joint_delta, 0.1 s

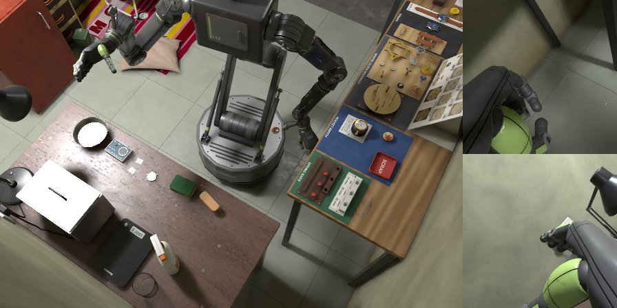R joints 31 34 11 138 23 -80 104, 490 -300 1250, 84 54 -7, 54 -84 6, 96, tips 15 -12 123, 21 106 124, 4 106 125, -13 107 122, -28 104 102. L joints -23 39 -51 71 -43 -49 152, 110 388 482, 7 -4 -100, -57 -82 0, 2, tips 18 -35 107, 18 -60 108, 6 -44 74, -10 -40 66, -22 -39 59. Torso joints 428. Base. Camera 1086 470 2338, -40 -20 -90, -38 92 -3

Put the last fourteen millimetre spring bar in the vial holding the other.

R501500500500500500500500 L519481488433499527531499t500500500i500500500m500500500r500500500l500500500 B500500500
